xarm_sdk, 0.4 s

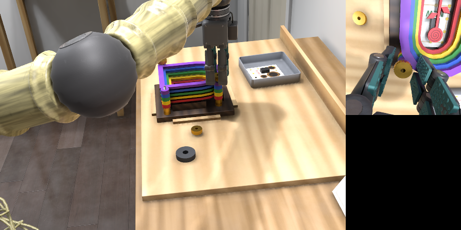R 757 -268 122, 0 0 -100, 57 82 0, 36. Camera 277 -1131 640, 32 78 -54, 90 -42 -8
arm.set_servo_cartesian([757.2, -267.6, 122.0, -180.0, -0.1, 144.9])
arm.set_gripper_position(275)

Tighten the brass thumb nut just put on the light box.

arm.set_servo_cartesian([757.5, -267.6, 121.2, -180.0, -0.1, 159.5])
arm.set_gripper_position(100)
